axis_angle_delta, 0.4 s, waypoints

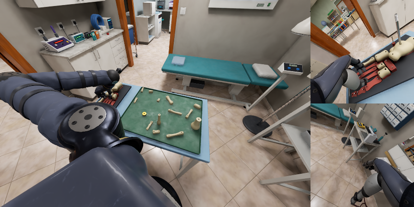R 383 -492 285, 0 0 -100, 99 -17 0, 96, tips 15 -12 123, 21 106 124, 4 106 125, -13 107 122, -28 104 102. L 170 666 98, -1 6 -100, 59 -80 -6, 19, tips 15 -30 124, 23 -64 125, 7 -63 126, -10 -40 66, -21 -39 59. Base. Head 51 48. Camera 100 61 590, 43 52 -74, 77 -63 0

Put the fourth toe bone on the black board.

right position: 0.1 0.0 0.0; rotation: 0.59 -0.01 0.81 0.1; thumb: 0.0 0.0 0.0
left position: 14.6 -7.1 -2.9; rotation: -0.96 -0.28 0.02 3.0; gripper: 1.9; thumb: 0.0 0.0 0.0; index: 0.0 0.0 0.0; middle: 0.0 0.0 0.0; ring: 0.0 0.0 0.0; little: 0.0 0.0 0.0
base: 0.0 0.0 0.0
head: -0.1 0.0
